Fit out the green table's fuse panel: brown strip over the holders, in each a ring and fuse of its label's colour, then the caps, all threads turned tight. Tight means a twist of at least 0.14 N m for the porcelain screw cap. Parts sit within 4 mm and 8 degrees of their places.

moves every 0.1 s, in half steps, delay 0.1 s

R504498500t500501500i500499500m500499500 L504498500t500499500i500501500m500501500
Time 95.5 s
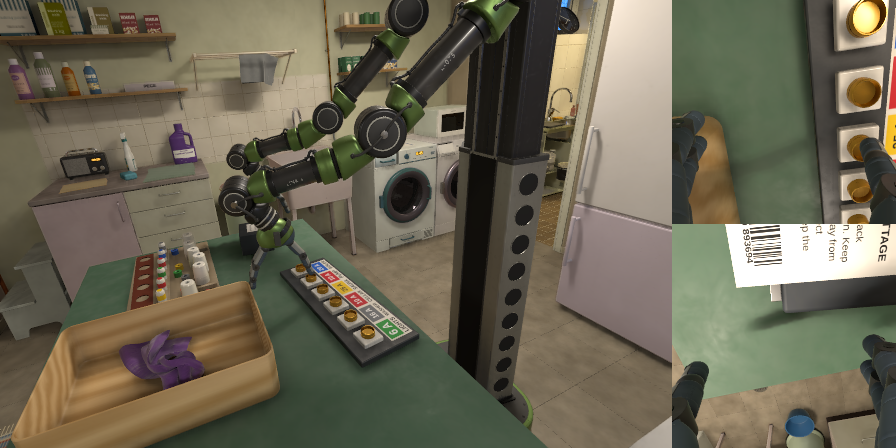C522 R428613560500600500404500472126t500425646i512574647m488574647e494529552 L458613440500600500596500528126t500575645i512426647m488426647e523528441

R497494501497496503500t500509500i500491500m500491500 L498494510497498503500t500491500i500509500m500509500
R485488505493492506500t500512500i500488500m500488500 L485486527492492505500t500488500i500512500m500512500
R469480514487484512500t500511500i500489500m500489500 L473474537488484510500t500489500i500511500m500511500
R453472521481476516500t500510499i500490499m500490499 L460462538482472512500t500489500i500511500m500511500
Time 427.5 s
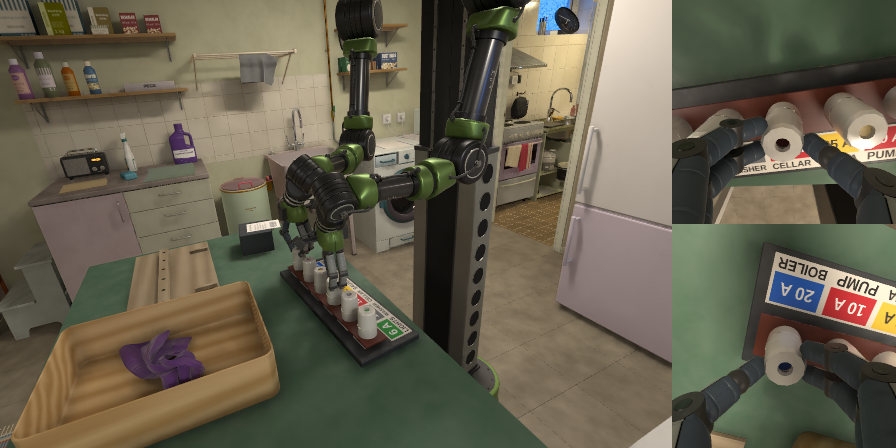C522 R466609471501600500572499431028t500476645i512522646m488522646e515551537 L492610426500600499478501598028t500523645i512478646m488478646e570550454

R501494501500418500500t500497500i500503500m500503500 L500494500501420499500t500503500i500497500m500497500
R501494501499378501500 L501494501500380500500i500498500m500498500
R501496501499364501500 L503496503500362500500
R501498501499360501500 L503498503499358501500
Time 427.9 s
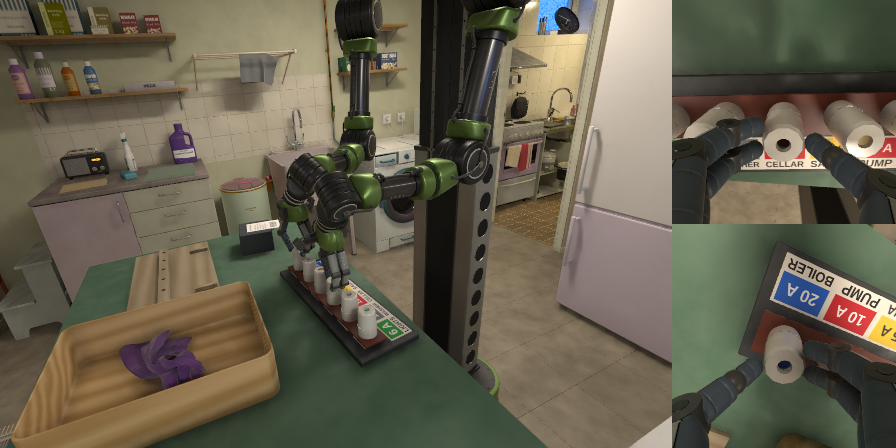C522 R466609471501600500589499455034t500473645i512525646m488525646e517552541 L491609426501600500451501587035t500527645i512475646m488475646e574551456

R501498501499358501500 L501498501499358501500t500501500i500499500m500499500
R500500500497362500500 L499500501499362501500
R497500500496368502500t500499501i500500501m500499501 L499500501499368501500i500501501m500501501
R497500500496400502500i500496501m500496501 L497502500497400503500i500504500m500504500
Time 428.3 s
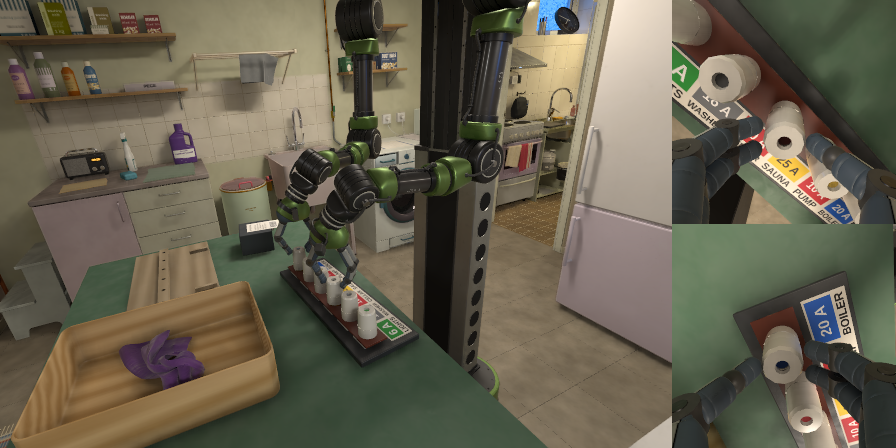C522 R467609471502600501594498535036t500472645i512525646m488525646e522553553 L492609426502600500403502523036t500527645i512474646m488474646e584553463

R497500500 L499502501t500501500
R501502501499506501500t500502500i500499500m500499500 L500502503500508503500t500500501i500501500m500501500
R503502503500564500500t500507498i500497498m500496498 L503500503500564500500t500495499i500503499m500504499
R503502503500606500500t500513496i500493497m500492497 L503500503500606500500t500489497i500507498m500508498
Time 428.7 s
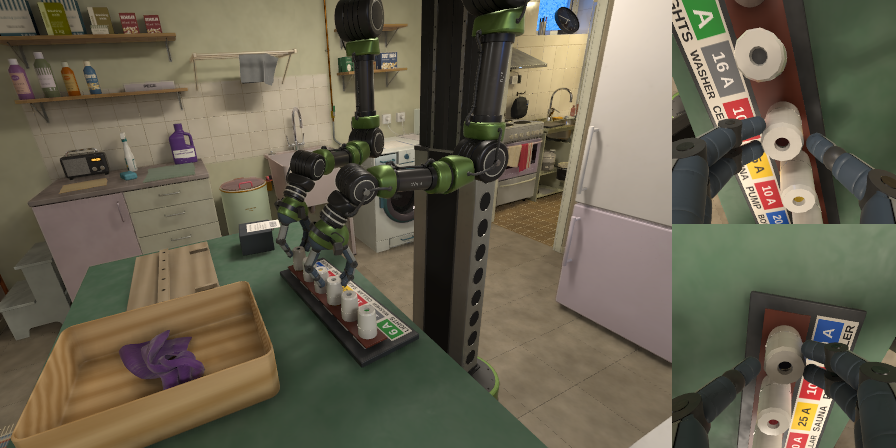C522 R466609471501600500572499569034t500472646i512523647m488523647e524553556 L491609426501600500401501483035t500528645i512476646m488476647e587553465

R501500501501630501500t500518494i500488496m500487496 L500500500501630501500t500484495i500511497m500512497
R500498500501638501500m500489497 L500500500501638501500i500511497m500510497
R501498501501642501500 L500498500501642501500t500485496i500512497m500511497
R501498501501642501500 L501498501501642501500t500486496
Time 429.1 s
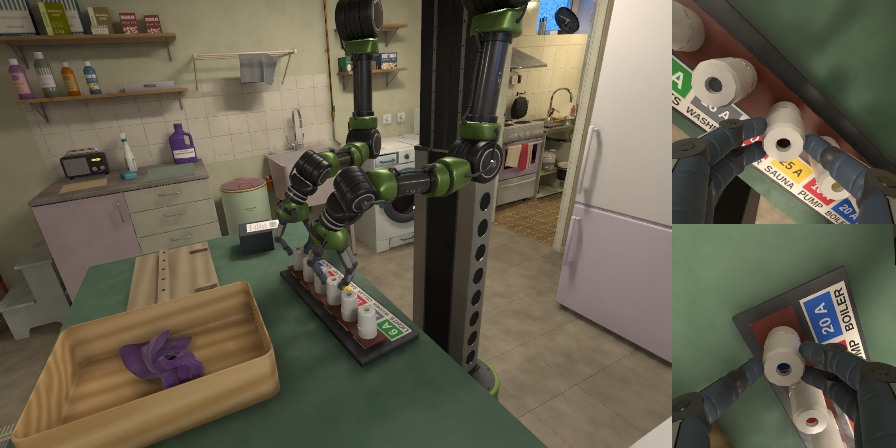C522 R466610471502600500600498509028t500475645i512521645m488521646e521553550 L492610426501600499412501548029t500524644i512478646m488479646e582552461

R500498503501642501500m500489497 L500498503503644500500
R500496503504618501500t500508498i500495499m500494499 L500496503503618500500t500493498i500506498m500506498
R500496503503574500500t500499500i500499500m500499500 L500496503503574500500t500500499i500500499m500501500
R500494503503508500500t500498500i500501500m500501500 L499494501501508499500t500502500i500499500m500499500
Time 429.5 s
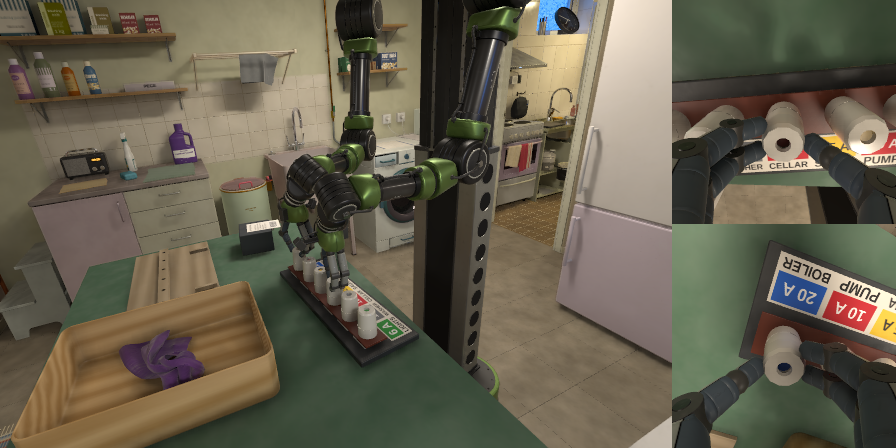C522 R466610471501600499576499435028t500476645i512521646m488521646e516552538 L492610426500600499474501596029t500524644i512478646m488478646e571550454

R501494501500440500500t500497500i500502500m500503500 L499494501501442499500t500503500i500497500m500497500
R501494501500392500500i500502500 L500494503499392499500i500498500m500498500
R502496504499368501500 L503496503500366500500t500501500
R502498504499360501500i500502500m500503500 L503496503499360501500t500499500
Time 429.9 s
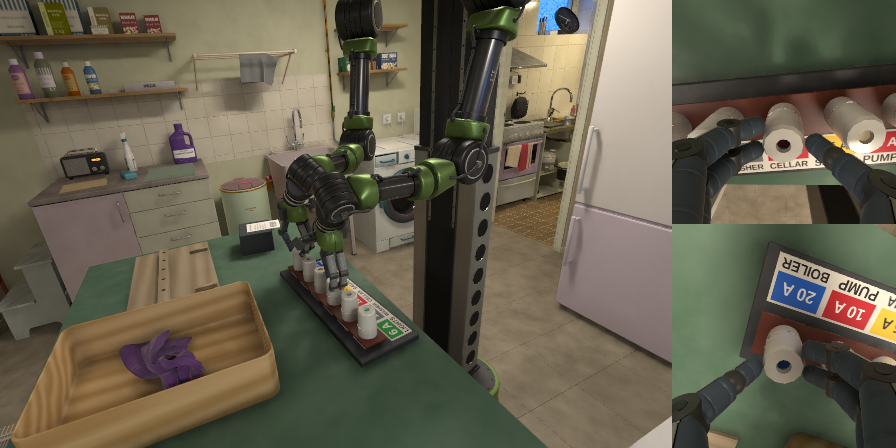C522 R466609470501600500585499448034t500473645i512523646m488524646e517552540 L491609426501600500458501591035t500527644i512475646m488475646e572551455

R500498503497358500500i500503500m500503500 L501498501499358501500t500500501i500498500m500498500
R500500500497360500500 L501500501499360501500m500497500
R499500499496364502500i500502500m500502500 L499502501499364501500t500501500
R499500499496384502500t500499500i500496500m500495500 L497502500497384503500t500496500i500504500m500505500
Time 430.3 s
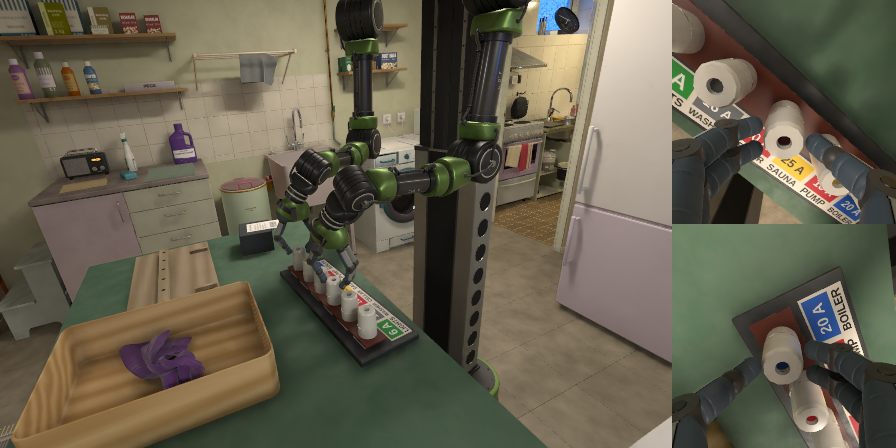C522 R467609471502600501596498527037t500472645i512526646m488527646e522553552 L492609426502600500405502531036t500527645i512474646m488474646e583553462

R497500500497426503500m500495500 L496500502499426504500m500505500
R499500501497480503500 L499500501500480503500
R503502503500544500500i500501500m500500499 L503500503500544500500t500499500i500500501m500501500
R503502503500592500500t500506499i500497499m500497499 L504502501500592500500t500494498i500505499m500506498
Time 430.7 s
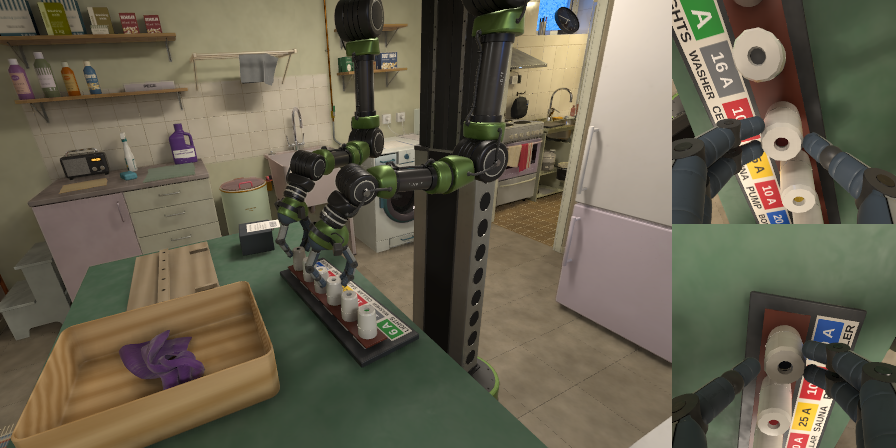C522 R466609470501600500571499570035t500471645i512523646m488523647e524553556 L491609426500600500402500482032t500525645i512475646m488476647e587553465

R501502501500622500500t500512497i500493498m500492498 L503502503500622500500t500488496i500509497m500510497
R500500500501636501500t500516495i500489497m500489497 L501500501501636501500t500484494i500511496m500511496
R500498500501640501500t500514496 L501498501501640501500t500485495i500509497
R500496500503642503500t500514496i500490498m500488497 L501498501501642501500t500485495i500510498m500511497
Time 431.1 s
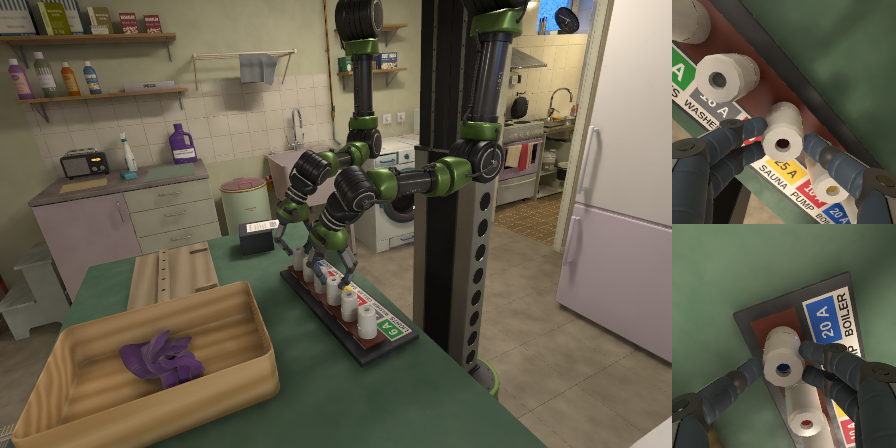C522 R466610471502600500598498517028t500475644i512520645m488521646e522553551 L492610426501600499409501541028t500523644i512478646m488478646e582553462

R500496500503642503500 L501498501503642500500
R499498501503632503500i500490497 L500498503503632500500
R499498501501592501500 L500498503504592498500
L500498503503548500500
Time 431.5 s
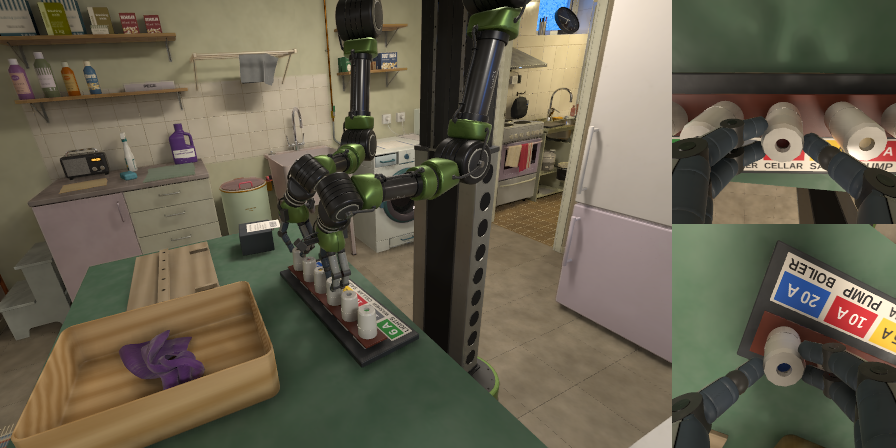C522 R466610471501600500580499440028t500476644i512520646m488521646e516552539 L492610426500600499467501594028t500523644i512478646m488478646e571550455

hold
R500496503
R500496503500500500500
hold
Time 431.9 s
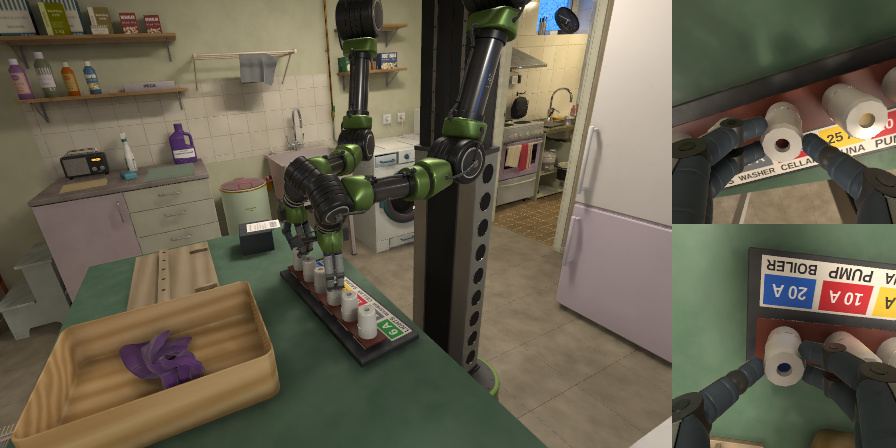C522 R466610471501600500566500425028t500476644i512521646m488521646e514551536 L492610426500600500487500599028t500523644i512478646m488478646e568549453

Rt500512496 Lt500487496
Rt500506499i500495499m500494499 L500496503t500493499i500505499m500506499
Rt500499500i500500501m500500501 Lt500501500i500499500m500499500
R500494503500476500500t500498500i500502500m500502500 L500494503500478500500t500501500i500498500m500498500
R500494500500440500500t500497500i500503500m500503500 L501494501500442500500t500503500i500497500m500497500
R501496501499408499500i500502499m500502499 L501494501499410499500
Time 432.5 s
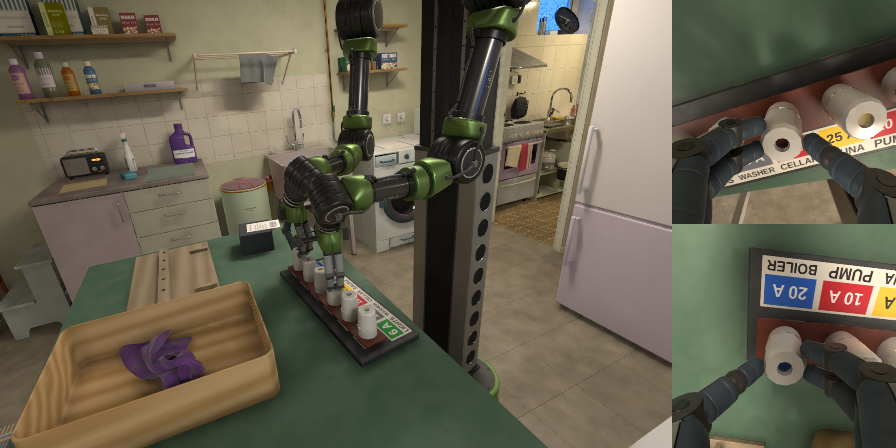C522 R466609471501600500567500426031t500475645i512522647m488523647e515551536 L492610427500600500485500599031t500525645i512476646m488476646e568549453

R503498503497392500500 L501496501500394500500
R503498503499388501500t500501500 L503498503500388500500
R501498501499388501500t500501500i500502500m500502500 L503500503499388501500i500499500m500499500
R500498500499388501500t500499500i500503500m500503500 L501500501499388501500t500501500i500498500
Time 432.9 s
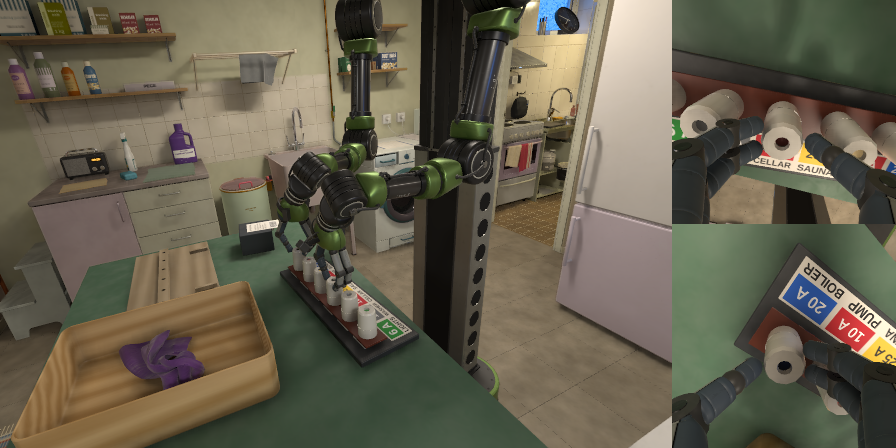C522 R466609471501600500597499474034t500473645i512524646m488525646e519553545 L491609426501600500435501576035t500527645i512475646m488475646e576552458

R500498500497388500500 L500498500499388501500t500502500m500498500
R500500500497386500500 L500500500499386501500
R499500501497388500500t500499501i500501501m500500501 L500500503499388501500t500500501i500501500m500501500
R499500501497410503500t500503501i500496501m500496501 L499500504499410501500t500496500i500505500m500505500
